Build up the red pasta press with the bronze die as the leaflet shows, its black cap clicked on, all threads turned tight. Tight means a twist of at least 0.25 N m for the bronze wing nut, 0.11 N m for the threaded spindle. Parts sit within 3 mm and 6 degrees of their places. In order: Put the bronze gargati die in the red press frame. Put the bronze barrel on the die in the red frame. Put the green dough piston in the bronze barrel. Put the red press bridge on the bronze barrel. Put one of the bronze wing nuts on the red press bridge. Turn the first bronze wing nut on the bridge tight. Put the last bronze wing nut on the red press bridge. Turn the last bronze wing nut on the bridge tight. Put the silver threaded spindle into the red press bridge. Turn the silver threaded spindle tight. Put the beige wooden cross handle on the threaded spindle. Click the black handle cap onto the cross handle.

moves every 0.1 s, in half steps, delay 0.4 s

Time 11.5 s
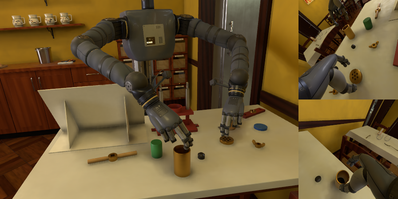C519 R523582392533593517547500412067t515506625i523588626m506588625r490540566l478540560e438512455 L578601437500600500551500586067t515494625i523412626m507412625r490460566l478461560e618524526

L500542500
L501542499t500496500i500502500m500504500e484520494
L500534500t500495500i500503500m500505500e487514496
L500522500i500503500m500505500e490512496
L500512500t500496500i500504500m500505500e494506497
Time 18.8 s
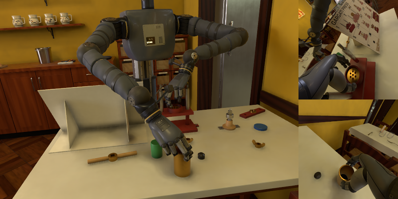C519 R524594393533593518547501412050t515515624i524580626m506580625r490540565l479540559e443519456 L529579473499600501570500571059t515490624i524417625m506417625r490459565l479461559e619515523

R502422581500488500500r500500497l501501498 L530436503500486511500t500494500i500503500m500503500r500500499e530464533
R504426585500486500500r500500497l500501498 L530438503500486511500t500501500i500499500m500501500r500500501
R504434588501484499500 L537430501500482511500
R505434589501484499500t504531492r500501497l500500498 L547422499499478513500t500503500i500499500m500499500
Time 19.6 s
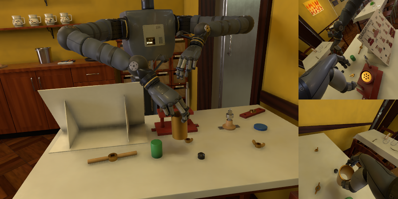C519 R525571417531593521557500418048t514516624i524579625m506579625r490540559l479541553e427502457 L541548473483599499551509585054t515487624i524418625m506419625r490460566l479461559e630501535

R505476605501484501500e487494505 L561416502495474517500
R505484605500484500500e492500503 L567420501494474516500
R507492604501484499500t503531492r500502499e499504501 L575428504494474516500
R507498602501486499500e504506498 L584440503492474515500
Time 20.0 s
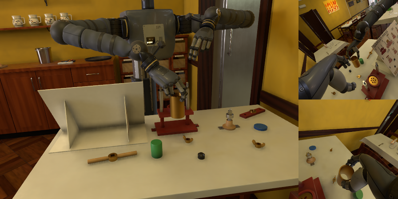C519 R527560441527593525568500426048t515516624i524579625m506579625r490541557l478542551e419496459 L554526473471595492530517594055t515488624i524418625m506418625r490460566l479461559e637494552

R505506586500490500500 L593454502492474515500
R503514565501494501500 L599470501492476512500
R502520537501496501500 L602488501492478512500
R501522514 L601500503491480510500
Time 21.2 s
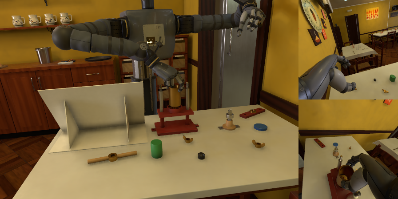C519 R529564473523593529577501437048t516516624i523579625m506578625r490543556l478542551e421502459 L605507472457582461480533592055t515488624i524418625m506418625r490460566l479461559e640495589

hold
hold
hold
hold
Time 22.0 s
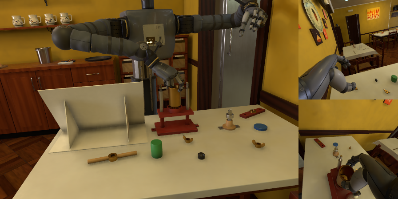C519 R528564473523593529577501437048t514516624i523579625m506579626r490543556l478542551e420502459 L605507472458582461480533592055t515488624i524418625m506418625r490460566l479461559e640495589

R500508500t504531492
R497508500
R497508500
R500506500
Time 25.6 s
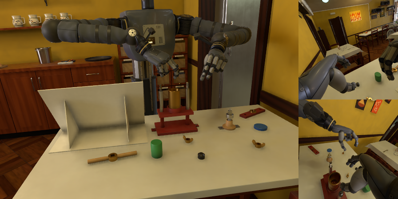C519 R521545464532592523572492431059t515510624i524584625m506584625r490540565l479539558e407494466 L553548444456584470505536593055t515488624i524418625m506418625r490460566l479461559e631516541

R445434433492512488500 L425556458517510494500
R446436434492512488500 L426556457518510492500
R446438437492512488500 L424556455517508494500
R452444445494510489500 L426556457517508494500
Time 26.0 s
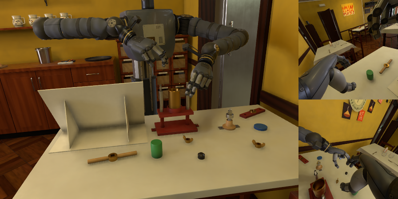C519 R508528448546588514562480424059t515510624i524584625m506584625r490540566l478539560e391492481 L535562434456589485515524596055t515488624i524418625m506418625r490460566l479461559e614518519

R461454454497508492500 L430558461517508494500
R473466464497506494500 L443554467513506495500
R483478477 L459550476508504494500
R493488490 L480542487e446530497
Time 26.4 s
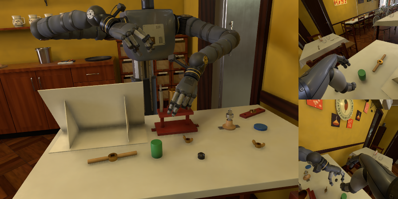C519 R496514433555584505552470420059t515510624i524584625m506584625r490540566l478539560e386492488 L518575425460592500523510597055t515488624i524418625m506418625r490460566l479461559e594519505

L494530495500500500500
L503516500
L501504501
hold
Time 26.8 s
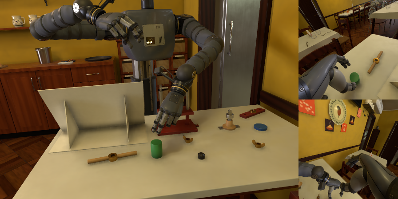C519 R490507426558582501549467419059t515510624i524584625m506584625r490540566l478539560e385492489 L507586419464593510528500596055t515488624i524418625m506418625r490460566l479461559e576525501

hold
hold
hold
hold
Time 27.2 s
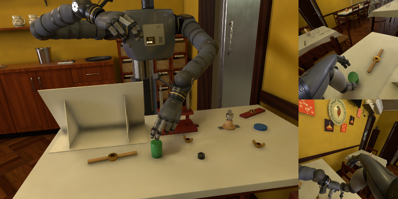C519 R491507426558582501549467419059t515510624i524584625m506584625r490540566l478539560e385492489 L507590418464593510528500596055t515488624i524418625m506418625r490460566l479461559e575527501

L499514499
L496530499
L494540500
L496542502t500496500i500504500m500504500
L497536503t500495500i500505500m500505500
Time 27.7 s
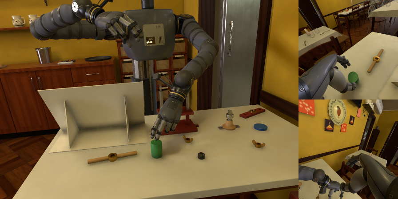C519 R490507426558582501549467419059t515510624i524584625m506584625r490540566l478539560e385492489 L507590418464593510528500596055t515488624i524418625m506418625r490460566l479461559e575527501

L499524501t500495500i500505500m500505500
Lt500496500i500505500m500505500
L499502499t500496500i500505500m500505500
Lt500496500i500505500m500505500
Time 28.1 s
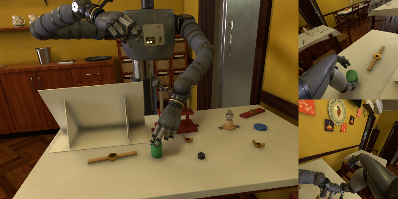C519 R490507426558582501549467419059t515510624i524584625m506584625r490540566l478539560e385492489 L505598418464593510528500596052t515487625i524420625m506420625r490460566l479461559e569532503

Lt500501500i500505500m500505500
Lt500495499i500502500m500502499
Lt501483497i499506499m500506498r500500497l500500498
Lt502470492i498511497m500510496
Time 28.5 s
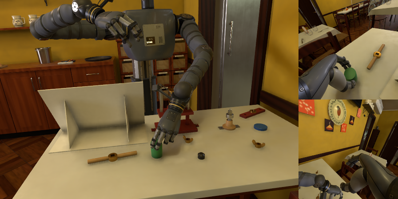C519 R490507426558582501549467419059t515510624i524584625m506584625r490540566l478539560e385492489 L505601418464593510528500596041t515482625i524426625m506426625r490460566l479461559e568533503

Lt503469491i498513496m500513495r500500497l501500497
L501496501t503469491i498516496m499515495r500500497
L500478500t503470491r500500497l501499498
L500454500r500500497l500500498
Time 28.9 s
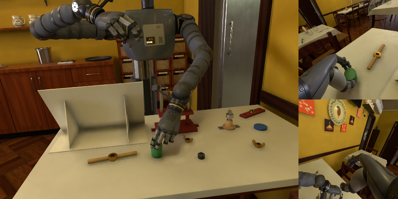C519 R490507426558582501549467419059t515510624i524584625m506584625r490540566l478539560e385492489 L505601418464593510528500596038t515481624i524427625m506428625r490460565l479461558e568533503

L503428508500502500500r500500497l500500498e546458488
L509410517500506500500
L514402529500508500500r500499497l500499498
L519404542501508501500
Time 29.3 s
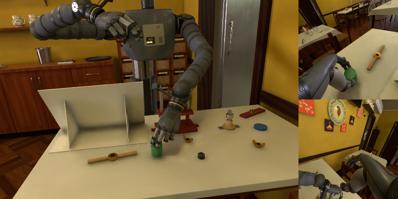C519 R490507426558582501549467419059t515510624i524584625m506584625r490540566l478539560e385492489 L505596418464593510528501596037t515480624i523428625m505428625r490460561l479460555e571531502

L522410553501508501500
L525414558503510500500t502470491r500499499l500499498e569454517
L527420563501510499500e567452521
L528424567500510500500e565458527
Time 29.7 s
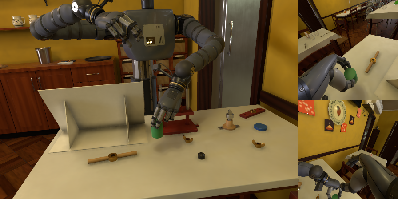C519 R490507426558582501549467419059t515510624i524584625m506584625r490540566l478539560e385492489 L508576424465593511532501595037t515480624i523428625m505428625r490460558l479460553e586520502

L531430572501510501500r499499499e567462534
Re500494503 L533436576501510501500
L536448582503510500500
R501498501499500499500 L539458587501510501500
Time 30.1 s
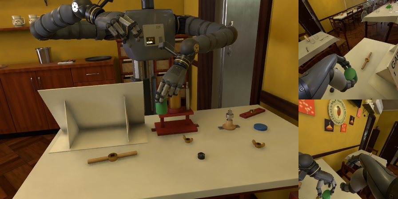C519 R490507426558582501549467419059t515510624i524584625m506584625r490540566l478539560e385492489 L514559438466593513538501592037t515480624i523428625m505428625r490459557l478459551e601511507

L539472590501510501500
L536484588501508501500
L531498572501506499500
L525510556501504499500
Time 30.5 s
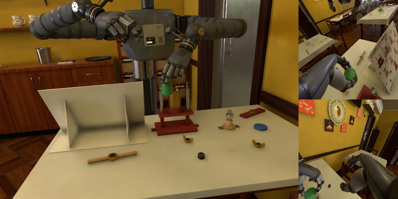C519 R491507426558582501549467419059t515510624i524584625m506584625r490540566l478539560e385491489 L522547456467593516544501590037t515480624i523428625m505428625r490458556l478459551e615504516

R499500499 L514520532
L503522511
L499514501501502501500
hold
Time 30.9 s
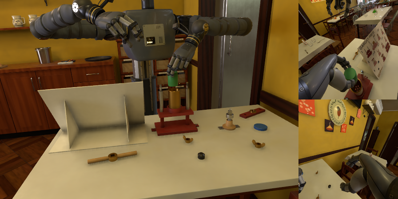C519 R491507426558581501549466419059t515510624i524584625m506584625r490540566l478539560e385491489 L529546472468593517548501588037t515480624i523428625m505428625r490458556l478459551e625504528

hold
hold
hold
hold
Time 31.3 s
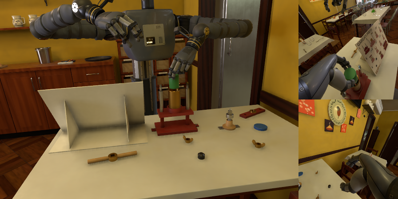C519 R490507426558581501549466419059t515510624i524584625m506584625r490540566l478539560e385491489 L529549473467593518549500587037t515480624i523428625m505428625r490458556l478459551e626506529

L500500500
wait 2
L501500501
L501502501497500500500
L501506501
L500510500
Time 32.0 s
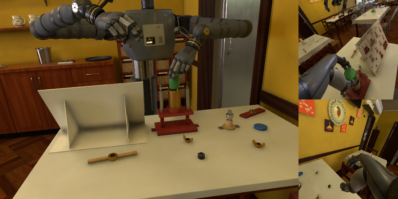C519 R491507426558581501549466419059t515510624i524584625m506584625r490540566l478539560e385491489 L529549473467593518549500587037t515480624i523428625m505428625r490458556l478459551e626506529

L500510500
L500510500
L500510500
L500512500
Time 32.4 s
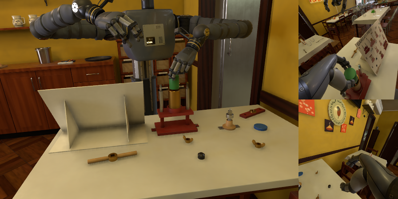C519 R491507426558581501549466419059t515510624i524584625m506584625r490540566l478539560e385491489 L530551473467593517549501587037t515480624i523428625m505428625r490458556l478459551e626507529

L501512501
L501510501
L500510500t501470491i499516496r500499499
L500510500e499500499
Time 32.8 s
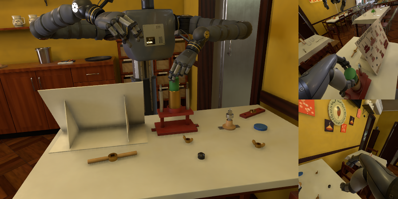C519 R491507426558581501549466419059t515510624i524584625m506584625r490540566l478539560e385491489 L529553473467593517549501587037t515480624i523428625m505428625r490458556l478459551e626509530

L499510501e499500499
L500510500e500502500
L500510500
L500510500
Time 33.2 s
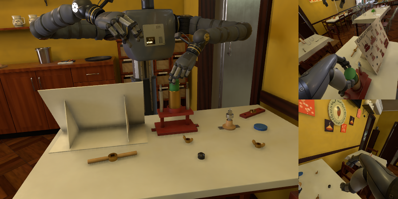C519 R491507426558581501549466419059t515510624i524584625m506584625r490540566l478539560e385491489 L530556473467593517549501587037t514480624i524428625m505428625r490457556l478459551e626510530

L500510500
L500510500
L500510500
L500508500
